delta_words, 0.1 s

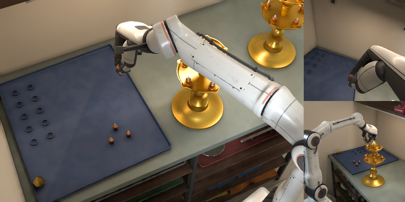R -100 940 784, -31 95 -4, -32 -7 94, 4, tips 21 45 176, 23 76 178, 9 64 89, -14 61 80, -32 59 72. Base. Camera 1182, 0 82 57, 100 1 0

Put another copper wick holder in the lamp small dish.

R right 46 up 25 near 10 tipnear 1 tipright 1 close 4t501511497i502489496m500500500r500499500l500500500 B500500500
